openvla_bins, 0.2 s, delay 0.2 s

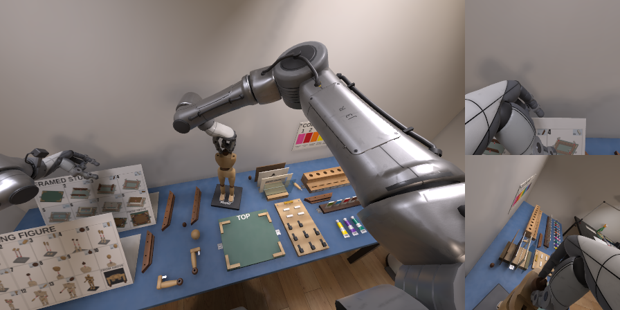R -28 -18 711, 0 73 68, 100 -1 1, 12, tips 15 31 134, 16 68 135, 7 49 67, -11 46 60. L -505 52 629, 51 42 75, 49 57 -66, 34, tips 13 -16 134, 17 -86 136, 7 -47 80, -11 -43 71. Base. Head -13 42. Camera 804, 0 -74 -67

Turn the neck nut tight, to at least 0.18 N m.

128 128 128 128 88 93 34 128 127 128 128 129 128 128 128 128 128 128 128 128 128 128 128 128 128 85 128 128 128 128 128 128 128 128 128 128 128 128 128 128 128 128 128
